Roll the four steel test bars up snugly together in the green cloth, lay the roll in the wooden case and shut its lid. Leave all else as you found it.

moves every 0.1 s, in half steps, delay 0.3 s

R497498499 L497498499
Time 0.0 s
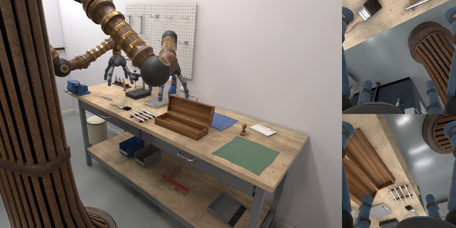C524 R500599549500600500407500537195t500390679i609500679m500609679r391500679e487547447 L411611649500600500593500463195t500610679i610500679m500390679r390500679e344575576

hold
L496498499
L494496502
L494496506501498497500
L493494511
L491494512501498497500
L490492514e496496514
L488490519501498497500e494496519
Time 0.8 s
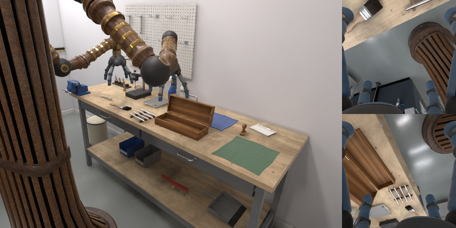C524 R501599549500600500407500537195t500390679i609500679m500609679r391500679e487547447 L411611649500600500593500464195t500610679i610500679m500390679r390500679e344575576

L486490522503496497500e495496517
L485490524503496497500e495494517
L484488527503496497500e496494518
L482486528502496495500e495494521
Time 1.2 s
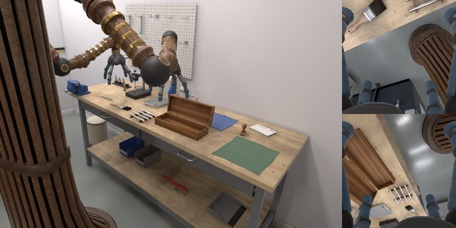C524 R501599549500600500407500537195t500390679i609500679m500609679r391500679e487547447 L409609653502600501594499465195t500610679i610500679m500390679r390500679e343575579

L479486531502496495500e493494522
L476484534502496495500e491494522
L475484537502494495500e490494525
L473482537505494496500e488494526
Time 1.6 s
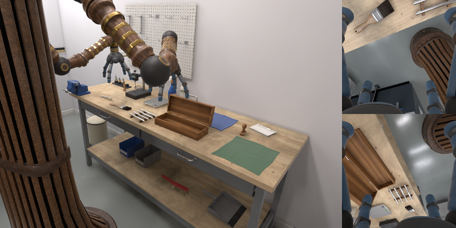C524 R500599549500600500407500537195t500390679i609500679m500609679r391500679e487547447 L407607659504600503595497468195t500610679i610500679m500390679r390500679e341574582

L472482540505494496500e485492524
L470480540504494494500e484492527
L466480542504494494500e480492528
L462480543504494494500e478494527
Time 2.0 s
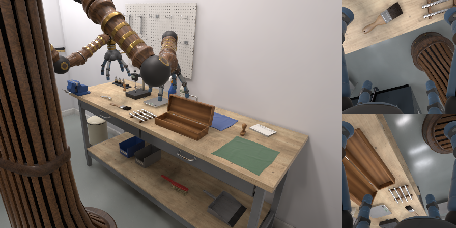C524 R500599549500600500407500537195t500390679i609500679m500609679r391500679e487547447 L402604668507600506596495472195t500610679i610500679m500390679r390500679e338573587

L458480544504494494500e478492527
L455480546505492496500e476492528
L453480546507492495500e474492528
L451478547506492494500e470492528
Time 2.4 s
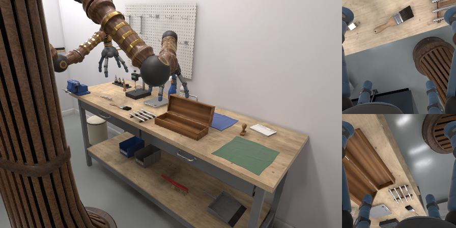C524 R500599549500600500407500537195t500390679i609500679m500609679r391500679e487546447 L395600677511599509597492476195t500610679i610500679m500390679r390500679e333572592

L446478547504492494500e468492528
L444478545505492496500e467492527
L441480544507492495500e464492525
L437478544507492495500e462492524
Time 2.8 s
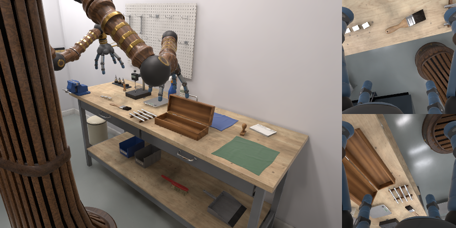C524 R500599549500600500407500537195t500390679i609500679m500609679r391500679e487546447 L386595688514598514598489481195t500610679i610500679m500390679r390500679e327571598

L434478540505492496500e459490523
L431478539505492496500e457490524
L429480540505492496500e457492522
L429482538506492498500e455492518
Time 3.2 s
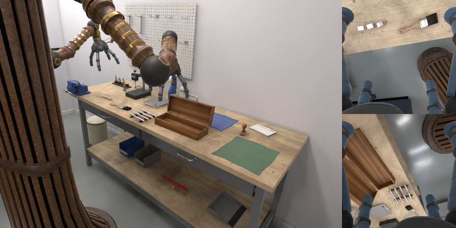C524 R500599549500600500407500537195t500390679i609500679m500609679r391500679e487547447 L373591699516597519598487487195t500610679i610500679m500390679r390500679e318570603

L425482535506492498500e453490517
L422482532506492498500e450490514
L421482528506490498500e449492512
L420482526505490496500e448492510
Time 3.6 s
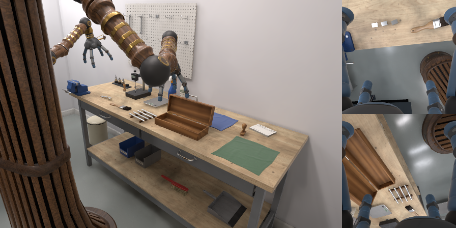C524 R500599549500600500407500537195t500390679i609500679m500609679r391500679e487547447 L358587708516596524599485492195t500610679i610500679m500390679r390500679e308568607

L418486525505492496500e448492508
L416486521504492499500e447490506
L419486518504494501500e449488505
L429482515504500501500e448486508
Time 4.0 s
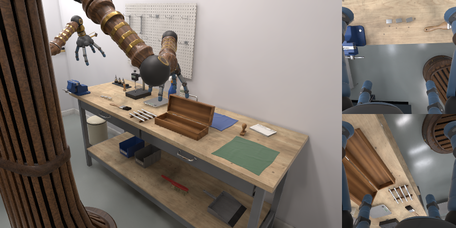C524 R500599549500600500407500537195t500390679i609500679m500609679r391500679e487546447 L339582716516594530599483499195t500610679i610500679m500390679r390500679e294566609

L442478510503508503500e445480513
L451476505503516508500e442474516
L456478503501518510500e440468517
L458482500501518508500e440466515
